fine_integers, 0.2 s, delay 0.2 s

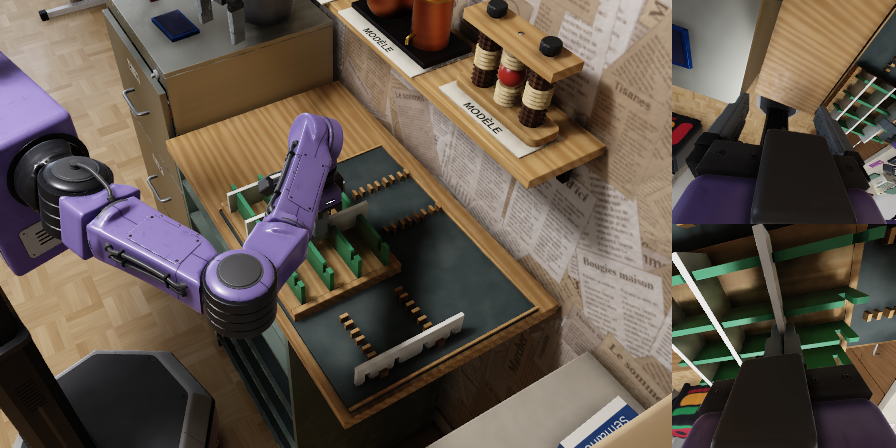R 426 -356 91, 0 0 -100, -23 -97 0, 7. L 537 40 284, 0 0 -100, 0 -100 0, 94. Base. Camera -134 -987 1019, 47 49 -74, 72 -69 0
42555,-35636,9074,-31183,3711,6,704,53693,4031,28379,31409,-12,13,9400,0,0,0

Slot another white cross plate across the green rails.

42533,-35593,7544,-31181,3713,-14,4,53672,4024,28379,31405,-5,8,9400,-20,0,0
